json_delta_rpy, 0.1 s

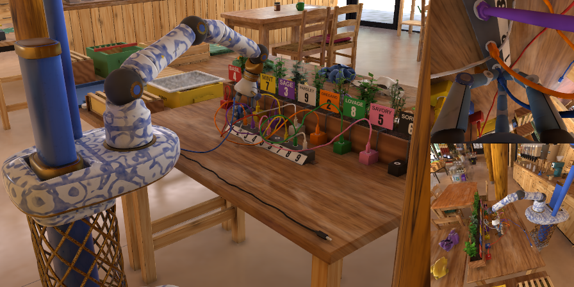R 598 175 889, -26 22 -94, -73 59 34, 6, tips 0 -15 144, 8 4 145, -8 5 146. Base. Camera -481 -1269 1505, 52 77 -38, 82 -57 -4

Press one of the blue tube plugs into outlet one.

{"arm": {"position": {"x": 0.0, "y": 0.0, "z": -0.9}, "grip": 0.27}}
